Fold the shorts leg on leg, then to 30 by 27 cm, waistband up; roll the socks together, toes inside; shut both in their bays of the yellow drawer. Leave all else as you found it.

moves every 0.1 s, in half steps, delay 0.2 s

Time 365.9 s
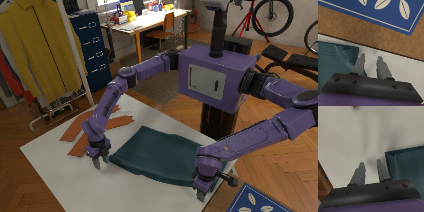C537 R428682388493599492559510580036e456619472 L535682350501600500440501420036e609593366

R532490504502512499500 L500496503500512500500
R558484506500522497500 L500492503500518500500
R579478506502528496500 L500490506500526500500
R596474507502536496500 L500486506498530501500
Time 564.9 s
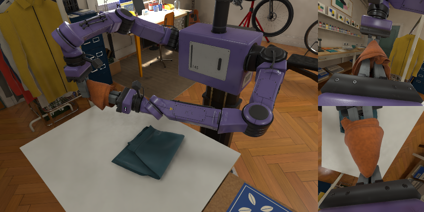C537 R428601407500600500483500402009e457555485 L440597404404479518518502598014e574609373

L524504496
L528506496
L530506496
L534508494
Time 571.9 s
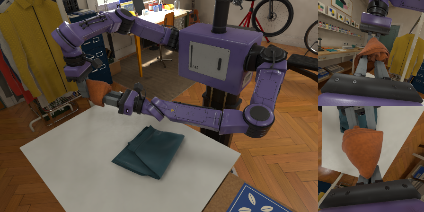C537 R428601407500600500483500402009e457555485 L441599405404479518518502598025e575610373

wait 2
L500498500500500500490
L500498500500500500490
L500498500500500500490
L500500502500500500493
L500500502500500500493
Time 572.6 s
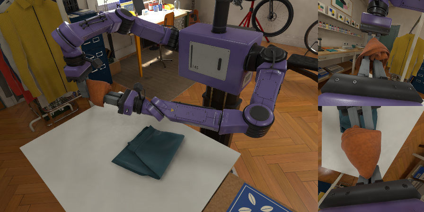C537 R428601407500600500483500402009e457555485 L441599404404479518518502598015e575610373

hold
hold
L500500500
hold
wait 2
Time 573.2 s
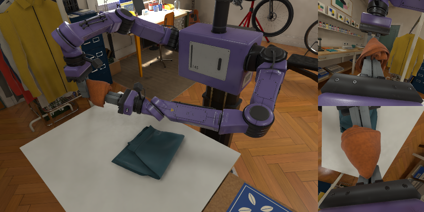C537 R428601407500600500483500402009e457555485 L441599405404479518518502598007e575610373

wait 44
R502500500500500500540
R502500500500500500540
R502500500500500500540
R500498500500500500540
R500498500500500500540
R500500500500500500522
hold
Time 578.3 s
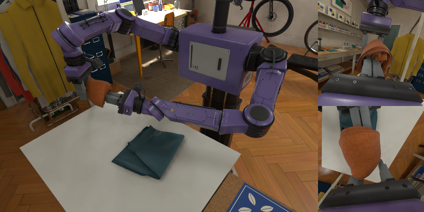C537 R428601407500600500483500402049e457555485 L441599405404479518518502598007e575610373

hold
hold
R504502502500502502500
R508506505
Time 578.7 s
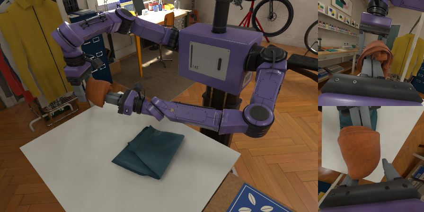C537 R428601407500600500483500402064e457555485 L441599405404479518518502598007e575610373

R516510503
R520512501
R520512499
R516510499
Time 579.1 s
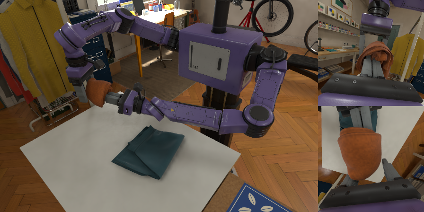C537 R430602407499600500482500402064e457554486 L441599405404479518518502598007e575610373

R510506501
hold
hold
R502500500500500500497
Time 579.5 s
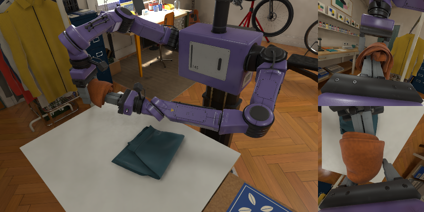C537 R432604407499600500482500402064e457554487 L441599405404479518518502598007e575610373

hold
R502500500500500500497
R500500500500500500497
R500500500500500500497
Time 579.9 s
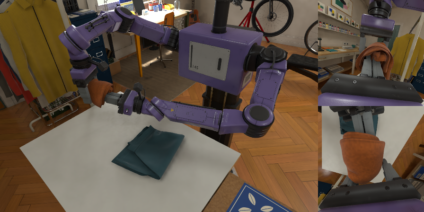C537 R432604407500600500482500402060e457554487 L441599405404479518518502598007e575610373

R500500500500500500497
R500500500500500500497
R500500500500500500497
R500500500500500500497
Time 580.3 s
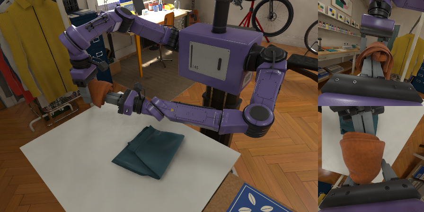C537 R432604407500600500482500402054e457554487 L441599405404479518518502598007e575610373

R500500500500500500497
R500500500500500500497
R502500500500500500497
R502500500500500500497
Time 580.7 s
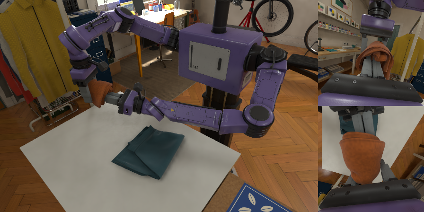C537 R432604407500600500482500402048e457554487 L441599405404479518518502598007e575610373

hold
R500498500
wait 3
L500500500512502499500
L500498500524504496500
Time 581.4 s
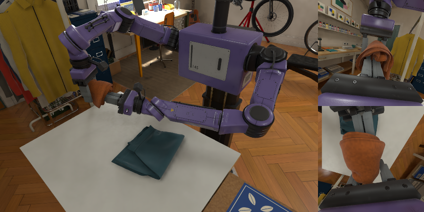C537 R432603407500600500482500402046e457554487 L441599405404479518518502598007e575610373

L500500500539508493500
L500498500551512491500
L500500500561514490500
L500500500567514488500e503544518
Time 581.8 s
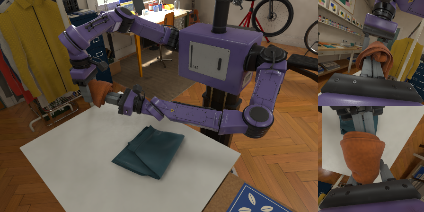C537 R432603407500600500482500402045e457554487 L441599405404479518521484596007e575612374

L502500500571516487500
L502500502573516487500e501546522
L502498500573516487500
L500498500573516487500e499534520
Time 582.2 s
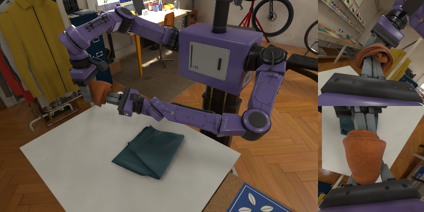C537 R432603407500600500482500402045e457554487 L441599405404479518526449582006e576619377

L500498500567514488500
L500500500557512490500
L500500500538508495500
L500498500
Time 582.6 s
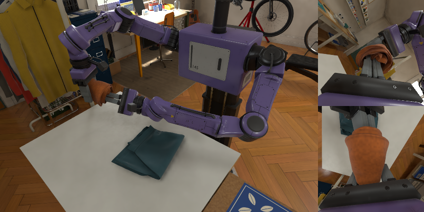C537 R432603407500600500482500402045e457554487 L441599405404479518527421555006e576623379

hold
hold
hold
hold
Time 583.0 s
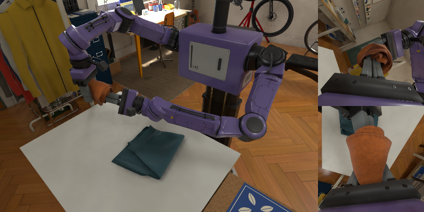C537 R432604407500600500482500402045e457554487 L441599405404479518527416547006e576624380

hold
R500500500500500500522 L502500500488498501500
L502500500476494502500
L500500500457490507500
L500500500443488510500
L500498500427484513500
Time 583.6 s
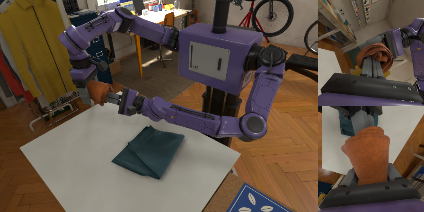C537 R432604407500600500482500402067e457554487 L441599405404479518527422556006e576623379

L500498500417482515495
L500498500411480516500
L500500500409480518500
L500500500409480518500
